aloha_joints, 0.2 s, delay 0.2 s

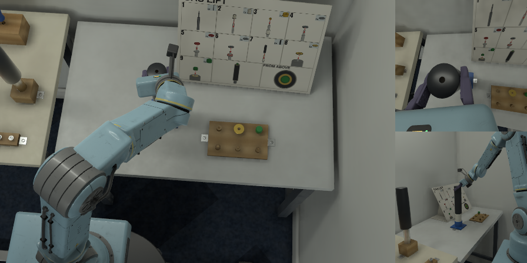R joints 44 14 9 118 65 41 61, 532 -196 281, 75 19 -63, 24 -97 0, 49. Torso joints 411. Camera -12 -324 1415, 32 3 -95, 8 -100 0
[0.760, 0.241, 0.165, 2.057, 1.130, 0.710, 1.056, 0.69, 0.411]

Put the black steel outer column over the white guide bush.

[0.771, 0.293, 0.178, 2.108, 1.271, 0.681, 0.895, 0.55, 0.411]
